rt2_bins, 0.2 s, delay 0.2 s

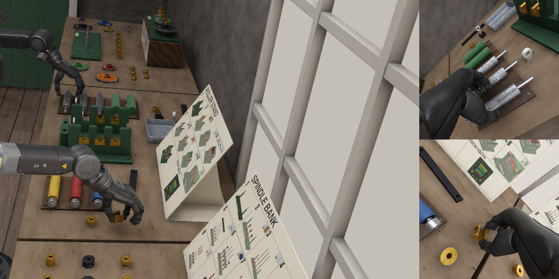R 634 -231 45, 1 1 -100, 86 51 1, 27, tips 20 34 125, 24 68 128, 4 84 125, -12 84 122, -28 87 109. L 262 488 53, 0 0 -100, -98 -21 0, 50, tips 15 -14 125, 21 -80 126, 4 -80 126, -12 -80 122, -28 -82 109. Base. Camera 856 -1422 918, -1 90 -45, 98 9 15

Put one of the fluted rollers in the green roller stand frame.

0 114 160 139 131 125 148 221 128 128 128 128 128 128 128 128 128 128 128 128 128 128 128 128 128 128 128 128 128 120 128 128 128 128 128 128 128 128 128 128 128 128 128 128 128 128 128 128
